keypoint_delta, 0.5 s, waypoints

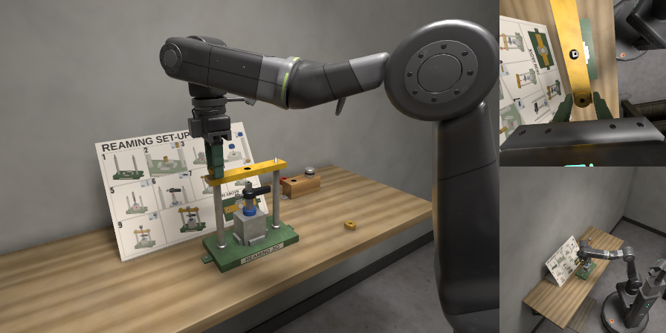R -83 209 554, 0 100 0, 41 0 -91, 39. Base. Camera 435, -1 35 94, 100 4 0

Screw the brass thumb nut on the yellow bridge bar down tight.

R500501500466499458534499543 B500500500
